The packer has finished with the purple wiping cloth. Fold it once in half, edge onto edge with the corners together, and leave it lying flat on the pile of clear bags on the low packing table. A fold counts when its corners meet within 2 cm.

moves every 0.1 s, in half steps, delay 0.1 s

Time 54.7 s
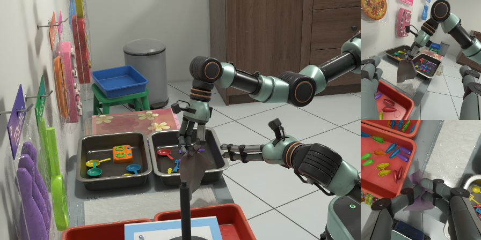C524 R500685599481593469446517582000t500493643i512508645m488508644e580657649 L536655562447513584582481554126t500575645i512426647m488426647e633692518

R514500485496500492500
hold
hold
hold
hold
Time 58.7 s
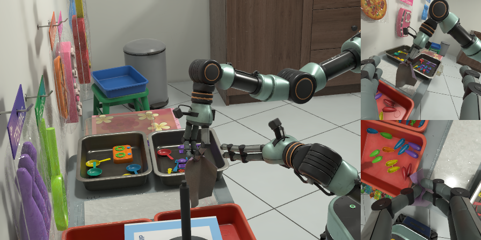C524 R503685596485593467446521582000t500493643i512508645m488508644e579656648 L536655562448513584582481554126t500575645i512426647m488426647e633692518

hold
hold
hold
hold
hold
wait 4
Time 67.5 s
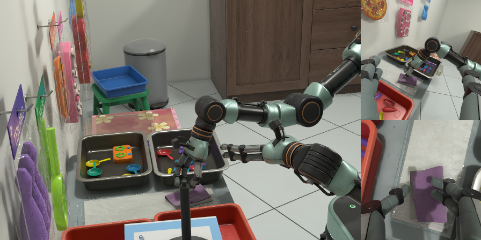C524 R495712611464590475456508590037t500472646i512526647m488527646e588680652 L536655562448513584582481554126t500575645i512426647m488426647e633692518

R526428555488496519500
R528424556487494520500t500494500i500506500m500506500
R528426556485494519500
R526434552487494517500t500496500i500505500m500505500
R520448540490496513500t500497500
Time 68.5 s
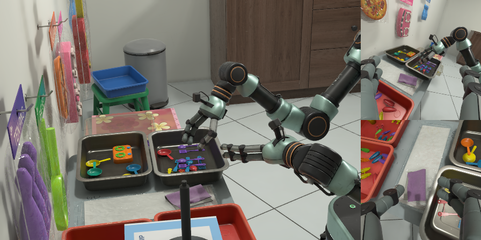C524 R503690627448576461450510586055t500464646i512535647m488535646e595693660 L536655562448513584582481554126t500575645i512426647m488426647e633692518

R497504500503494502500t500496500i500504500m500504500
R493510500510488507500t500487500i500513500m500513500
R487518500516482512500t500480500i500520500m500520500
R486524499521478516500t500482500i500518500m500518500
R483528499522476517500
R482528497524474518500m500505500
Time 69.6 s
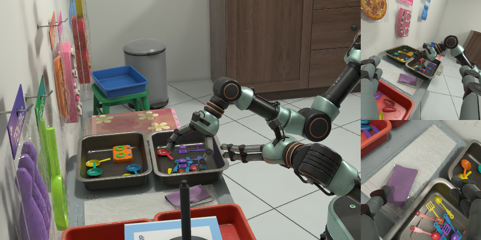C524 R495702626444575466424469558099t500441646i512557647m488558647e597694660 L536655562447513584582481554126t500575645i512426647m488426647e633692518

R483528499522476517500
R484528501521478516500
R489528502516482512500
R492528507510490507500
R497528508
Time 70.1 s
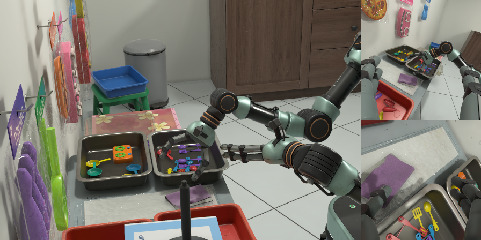C524 R490710626440574468420451536099t500441646i512557647m488558647e598696661 L536655562447513584582481554126t500575645i512426647m488426647e633692518

R498524509
R500518507
hold
hold
hold
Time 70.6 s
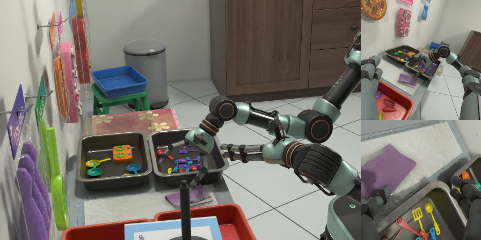C524 R490715628440573468421450535099t500441646i512557647m488558647e599697662 L536655562447513584582481554126t500575645i512426647m488426647e633692518

R502498501
hold
R502504501
R500510503
R500514503
R500512503
R501508498
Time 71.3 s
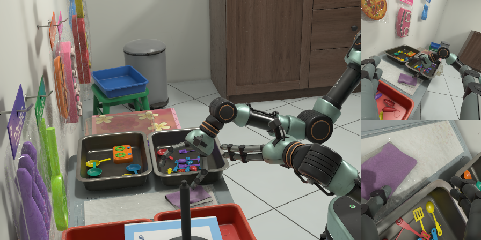C524 R490717628440573468421451535099t500441646i512557647m488558647e599698663 L536655562448513584582481554126t500575645i512426647m488426647e633692518

R504504495
R504500491
R504498491
R504498488
R504498488
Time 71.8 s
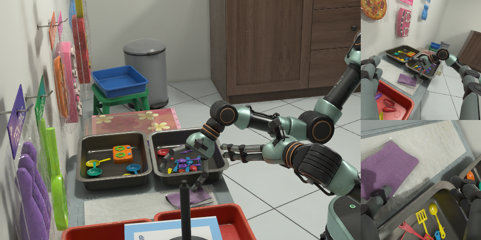C524 R490718626440574468421450535099t500441646i512557647m488558647e600698661 L536655562448513584582481554126t500575645i512426647m488426647e633692518

R504498491
R502498494
hold
hold
hold
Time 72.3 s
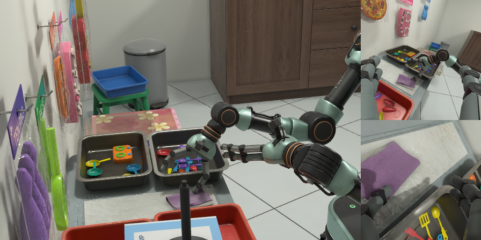C524 R491718624440574468421451535099t500441646i512557647m488558647e600697660 L536655562448513584582481554126t500575645i512426647m488426647e633692518

R502492501501504496500t500509500i500493500m500492500
R500484503500510490500t500513500i500489500m500489500
R500476503499518482500i500489500m500489500
R500474503498522476500i500489500m500489500
R500472500498524473500t500503500i500489500m500488500
R503474500498524473500t500503500i500488500m500488500
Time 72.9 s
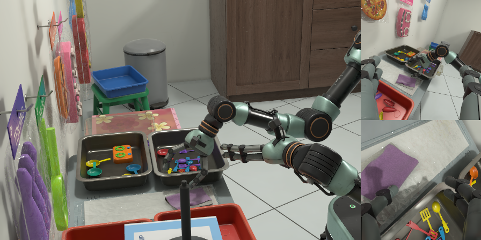C524 R491714624447581475420462546073t500454646i512544647m488544647e594690658 L536655562447513584582481554126t500575645i512426647m488426647e633692518

R510480493498526473500t500506500i500488500m500488500
R515486487498526473500t500508500i500488500m500488500
R520492480498526473500t500511500i500488500m500488500
R520492480498524473500t500512500i500494500m500494500
R523494480498526473500t500512500i500495500m500495500
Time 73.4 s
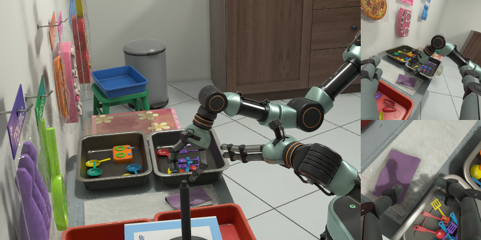C524 R494711622463592484425481564045t500464646i512526647m488526647e587680654 L536655562447513584582481554126t500575645i512426647m488426647e633692518

R521492479498526473500t500502499i500497499m500497499
R525496474498524473500t500505498i500493498m500493498
R527500471497522475500t500502500i500498500m500499500
R534508465497524475500t500508499i500496499m500497499
R534512463498522476500t500511498i500494499m500494499
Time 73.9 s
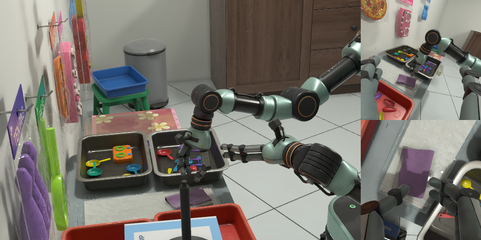C524 R501711615483598488439498579030t500473645i512521646m488521646e583669651 L536655562447513584582481554126t500575645i512426647m488426647e633692518

R532516464499520479500t500500501i500501500m500501500
R526518472498516483500t500498501i500504501m500504501
R518526483498510489500
R508530493
R503534500
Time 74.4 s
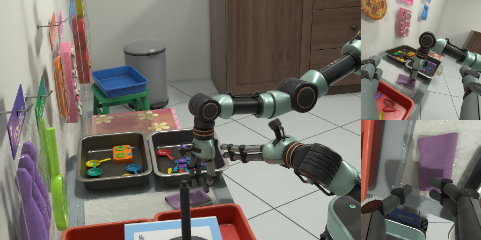C524 R507717608496599490451507587028t500476645i512522646m488522646e581663649 L536655562447513584582481554126t500575645i512426647m488426647e633692518

R502534501
R500526503
R503518502
R503508502
hold
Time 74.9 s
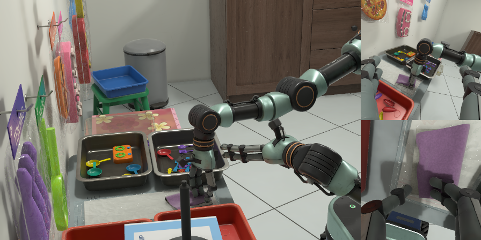C524 R507724608496599489451507587029t500476645i512522646m488523646e581663650 L536655562447513584582481554126t500575645i512426647m488426647e633692518

R502498501
hold
hold
hold
R500498507
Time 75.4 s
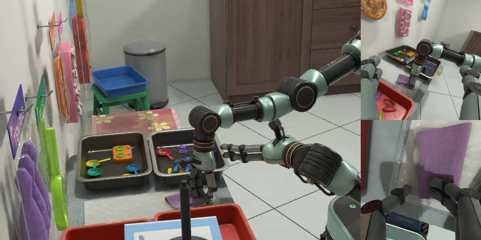C524 R507724608496599489451507587029t500476645i512522646m488523646e581663650 L536655562448513584582481554126t500575645i512426647m488426647e633692518

R498500509
R498502509
R501504506
R502506504
R503506502
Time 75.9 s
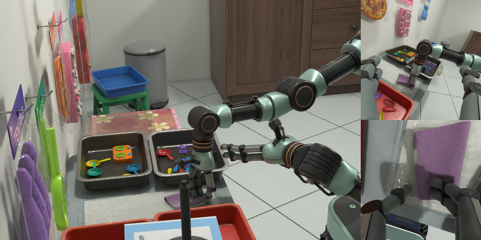C524 R507725609496599489451507587029t500476645i512522646m488523646e581663650 L536655562448513584582481554126t500575645i512426647m488426647e633692518

R503506502
hold
Ri500501500m500501501
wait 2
R504504501502500501500i500502501m500502502
R504506498509500504500
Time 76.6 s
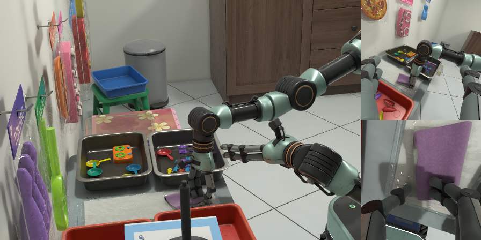C524 R507725609496599490451507587028t500476645i512522646m488522646e581663650 L536655562448513584582481554126t500575645i512426647m488426647e633692518

R504506498512500507500t500501500i500500501m500501501
R503504502t500505499i500496499m500498500
R502504507503500502500t500504500i500495500m500496500
R501504508t500499500i500499499m500501500
R501502506498500499500t500504499i500496499m500498500
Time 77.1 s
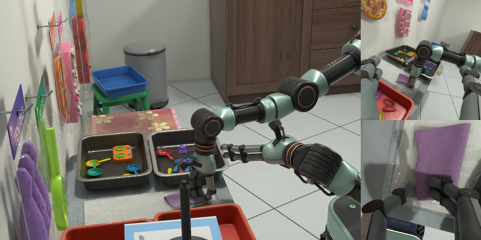C524 R506726609491600497451499587022t500480645i512519646m488518646e582663648 L536655562448513584582481554126t500575645i512426647m488426647e633692518

R501502508495500496500t500509497i500493498m500494499
R500502510494500495500t500513496i500490497m500492498
Ri500492498
Rt500507498i500494499m500495499
R503500500499500502500i500496499m500496500
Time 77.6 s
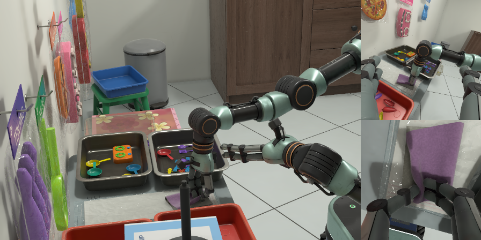C524 R506726610494600494451502587002t500491641i512510644m488511643e580662650 L536655562448513584582481554126t500575645i512426647m488426647e633692518

Rt500503500i500496500
Ri500497500
Rt500501501i500499501m500500501
Rt500504499i500496499m500497500
Rt500505498i500495498m500496499
R503496502498502499500t500506498i500494498m500495499
R503490502496504499500
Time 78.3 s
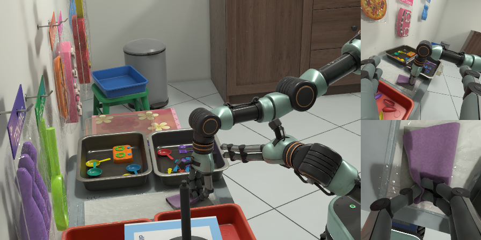C524 R506726610494600493451503587000t500493642i512508644m488508644e581663650 L536655562447513584582481554126t500575645i512426647m488426647e633692518

R500482503493508500500
R500474500490510500500t500506498i500494498m500495499
R498468496489514502500
R499472494490516503500t500507497m500494498
R502482491493514502500i500493498
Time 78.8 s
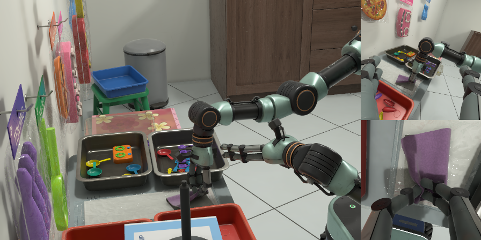C524 R505721609492599486460509591000t500493643i512508645m488508645e582667651 L536655562448513584582481554126t500575645i512426647m488426647e633692518

R505498486494510501500m500494498
R507512485496508499500t500508497
R504520488i500493497
R503518492m500493498
R505514496i500492497
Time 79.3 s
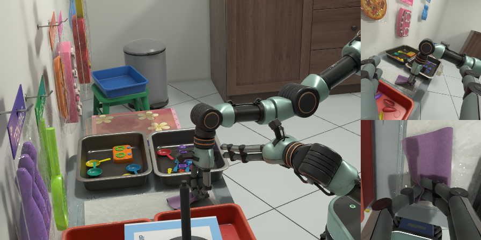C524 R506723606491598484465512593000t500493644i512507646m488507645e583668650 L536655562447513584582481554126t500575645i512426647m488426647e633692518

R504508498t500509496
Rm500493497
R502498501
hold
hold
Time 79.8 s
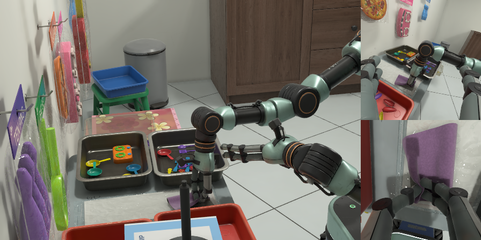C524 R506725606491598484465512593000t500493644i512507646m488507646e583668650 L536655562448513584582481554126t500575645i512426647m488426647e633692518

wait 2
Rt500508497i500493497m500494498
Rt500500499i500500499m500500499
Rt500492501i500507500m500507501
Rt500489502i500509501m500510501
Rt500489502i500510501
Rt500495501i500505501
Ri500502500
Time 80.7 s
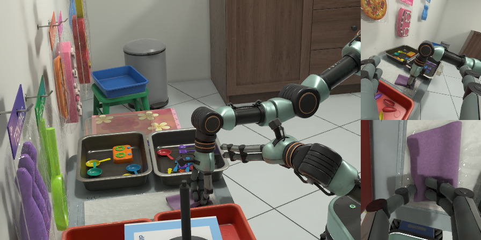C524 R506725606491598484465512593018t500482646i512517647m488516646e583668650 L536655562447513584582481554126t500575645i512426647m488426647e633692518

Rm500502500
R502494501498500499500t500496500i500504500m500507500
R502488501497498500500m500507500
R500478503496494499500t500494500i500506500m500508500
R503470502493490500500m500503500
R501460508492490504500t500495500i500505500m500503500
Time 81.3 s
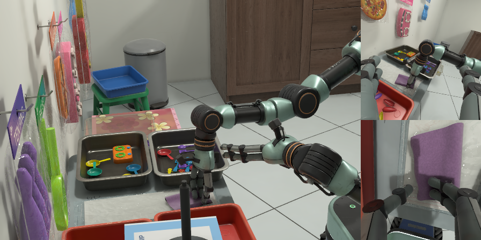C524 R506722606492598482463514592029t500477646i512522647m488524646e583668650 L536655562448513584582481554126t500575645i512426647m488426647e633692518

R499456517491492508500i500504500
R497448530489494514500t500495500i500505500m500504500
R497444540487494523500i500504500
R498440549487496527500t500495500i500506500m500505500
R497436553487498530500i500504500m500504500
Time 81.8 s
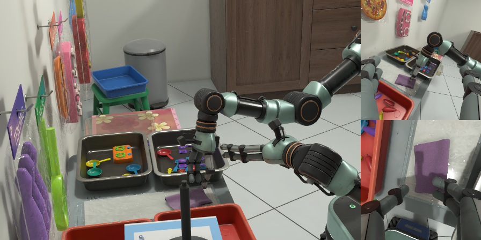C524 R505709612481594472455517587040t500470646i512528647m488528646e588681653 L536655562448513584582481554126t500575645i512426647m488426647e633692518

R498434556486498532500t500495500i500505500m500506500
R496434555486496532500m500504500
R496438552487496530500t500496500i500504500m500504500
R496450542489498524500
R498466529492500517500
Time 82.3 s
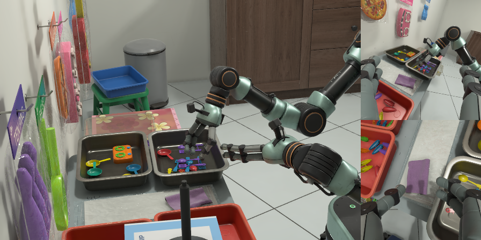C524 R503693625458581460448514584052t500465646i512534647m488534646e593691661 L536655562448513584582481554126t500575645i512426647m488426647e633692518

R500482513
hold
hold
hold
hold
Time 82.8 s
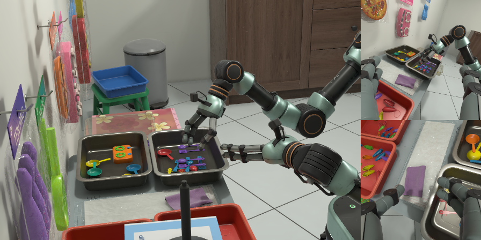C524 R503690627454578458448514584054t500464646i512535647m488535646e593692663 L536655562448513584582481554126t500575645i512426647m488426647e633692518

hold
hold
hold
hold
hold
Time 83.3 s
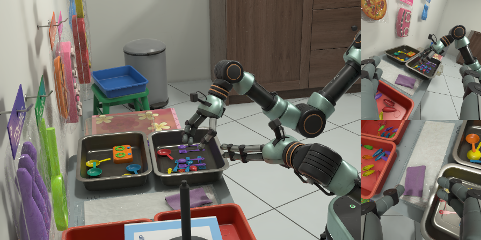C524 R503690627454578458448514584054t500464646i512535647m488535646e593692663 L536655562448513584582481554126t500575645i512426647m488426647e633692518

done
